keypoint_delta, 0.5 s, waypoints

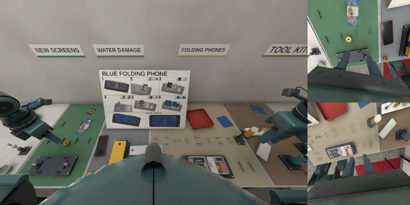R 379 327 147, 0 100 0, 100 0 0, 26. L -424 412 192, 1 100 0, 92 -1 -39, 50. Base. Head 0 46. Camera 1358, 0 72 70, 100 0 0

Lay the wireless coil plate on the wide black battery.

R499500500 L495543690 E501500
